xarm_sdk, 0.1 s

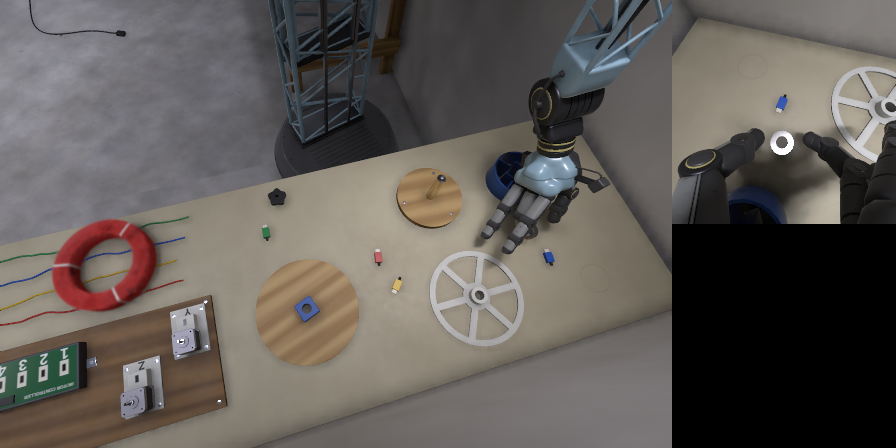R 793 40 63, 57 -5 -82, -8 -100 1, 51, tips 0 -38 176, 30 125 157, 0 36 178, -30 124 158. Base. Camera 774 -499 726, -29 20 -94, 51 86 2
arm.set_servo_cartesian([793.5, 40.0, 62.5, 179.3, -35.0, -4.0])
arm.set_gripper_position(285)
arm.move_thumb(0.0, -38.3, 175.6)
arm.move_index(30.3, 124.8, 156.8)
arm.move_middle(0.0, 36.1, 178.3)
arm.move_ring(-30.3, 123.6, 158.1)
base.move(0.0, 0.0, 0.0)

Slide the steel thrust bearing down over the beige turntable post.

arm.set_servo_cartesian([790.1, 39.2, 36.4, 179.3, -35.1, -4.0])
arm.set_gripper_position(290)
arm.move_thumb(0.0, -39.3, 175.8)
arm.move_index(30.3, 125.0, 156.7)
arm.move_middle(0.0, 37.0, 177.7)
arm.move_ring(-30.3, 125.4, 156.9)
base.move(-0.2, 0.0, 0.0)
